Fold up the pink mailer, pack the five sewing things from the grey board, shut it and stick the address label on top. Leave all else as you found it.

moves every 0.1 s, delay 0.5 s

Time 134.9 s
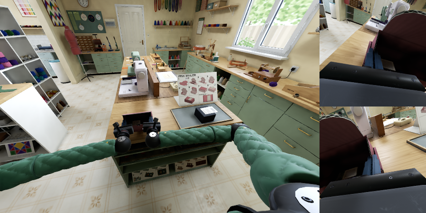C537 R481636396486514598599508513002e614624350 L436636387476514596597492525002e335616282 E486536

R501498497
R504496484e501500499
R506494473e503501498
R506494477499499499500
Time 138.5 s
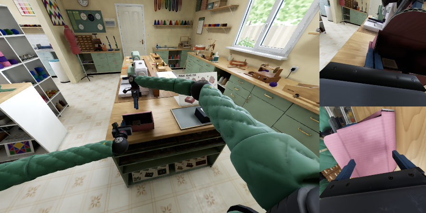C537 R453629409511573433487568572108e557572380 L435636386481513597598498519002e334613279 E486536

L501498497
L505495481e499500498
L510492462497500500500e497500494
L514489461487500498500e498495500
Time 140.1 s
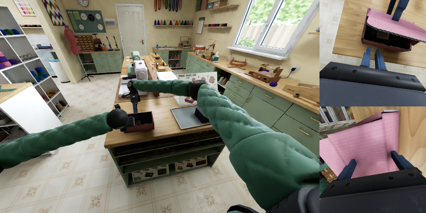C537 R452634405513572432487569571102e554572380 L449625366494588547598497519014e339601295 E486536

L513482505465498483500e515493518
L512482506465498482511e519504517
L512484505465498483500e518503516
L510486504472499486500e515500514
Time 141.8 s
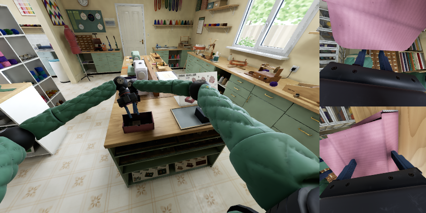C537 R452634404513572432487569571102e555571380 L461610369542569441590478538036e352594312 E486536

R502498499497500500500 L502506504
R501498500497499500500 L502510501
R501498500497499500500 L502514497
L502519494501500501500
L501525494504501503500
L500528499510503505500
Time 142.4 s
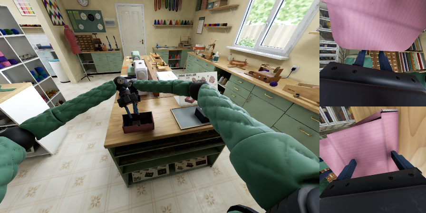C537 R453634404513572431487570570102e555572380 L461611370542569441590477538036e352594312 E486536

R500499497499500499500 L498529505516504508500
L496529510521505512500
L495527514525505515500
R501499496500500500500 L495522517527505517500e501483507
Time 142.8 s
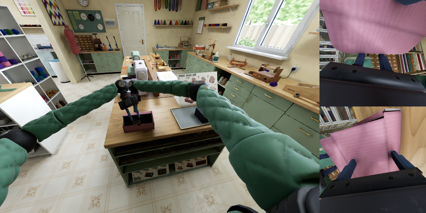C537 R453634405514569429487572568103e553573380 L462616369542569441590478538036e352597311 E486536

R502499496501500501500 L495518520528504517500
L495512521526502516500
R502501496502500500500 L496508519521501513500
R501502496506500501500 L497503512513501508500
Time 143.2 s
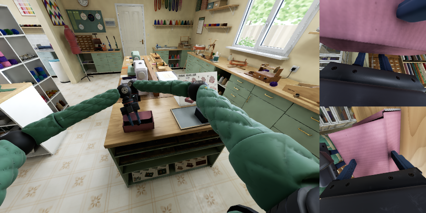C537 R453634405514569429487572568102e553573379 L461629370531584455594481530036e351597310 E486536

R501504495510499502500 L499500504505500503500
R501505494513500502500 L500497501
R502506494514500502500e507492501
R502506495514500503500 L502497498
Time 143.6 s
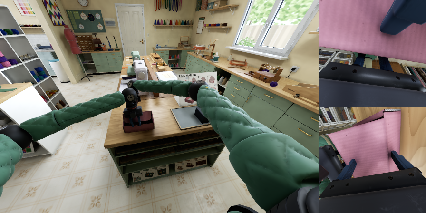C537 R453634405513570430487571569102e554573380 L458638377507599489598495520036e351591312 E486536

R502507495515500503500 L502496495
R501507496517500503500 L502495487
R501508496520499504496 L502492480
R501508496522499505500 L499491480
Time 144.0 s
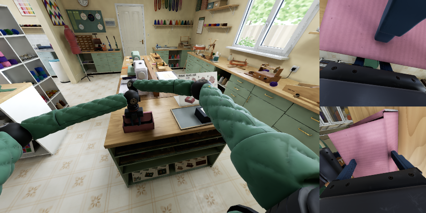C537 R453635404512578438486563576102e558570380 L457639381500600500598500519036e351589313 E486536

R501507497521500504500e512491499 L494491485
R501506498516500503500 L484487489
R500503499511500503497 L475483490
R500504499509500502500 L464480490
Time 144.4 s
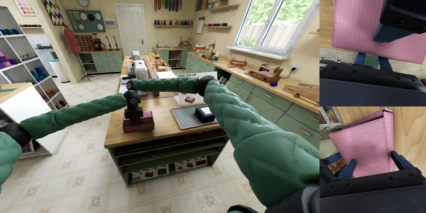C537 R453638403509589456484545588102e564566380 L458638378500600500598500519036e350589312 E486536

R500502500508500501500 L461478491
R500501499505500501500 L474484494
Le495495497
Re494503501 L501499499
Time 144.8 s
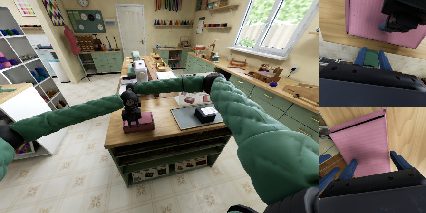C537 R453642402504598482481519596098e571562380 L455635372500600501598500519036e346588309 E486536

R502502499501500500500
R501502499
hold
hold
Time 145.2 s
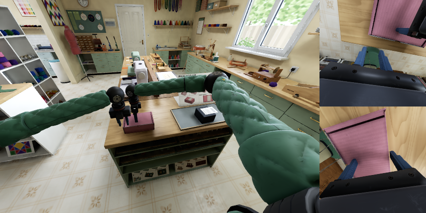C537 R453643402502600492481508598095e574561380 L441628369501600501598499519036e337584300 E486536

hold
hold
L501498499
hold
